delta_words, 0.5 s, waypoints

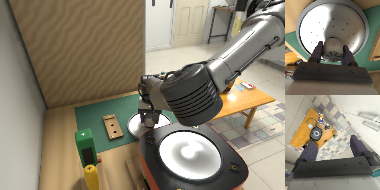R 117 147 1209, -8 100 -5, -97 -7 22, 94. L 29 519 603, 0 100 0, -100 0 7, 52. Base. Camera 558, 0 55 84, 100 1 0

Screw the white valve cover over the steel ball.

R right 0 L down 1 near 1 cw 62 close 10 B500500500
